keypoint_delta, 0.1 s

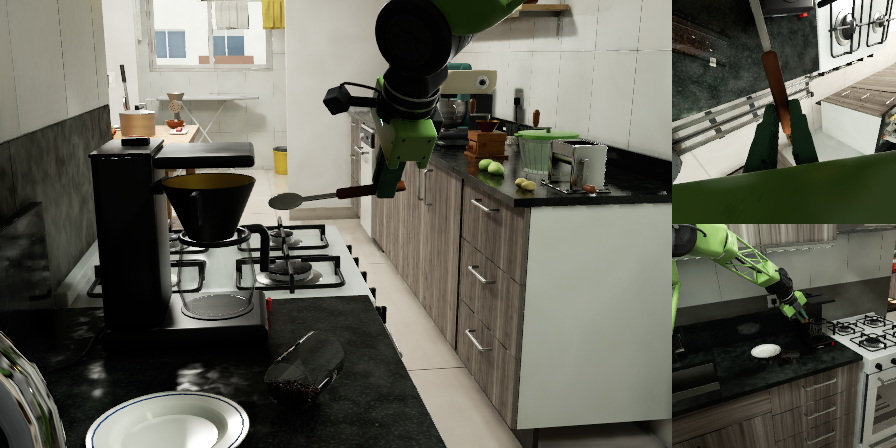R 59 171 885, -16 84 53, -16 -55 82, 15. Base. Camera 428, 0 24 97, 100 0 0

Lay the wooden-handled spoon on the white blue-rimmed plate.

R471528479503510468508533448 B500500500
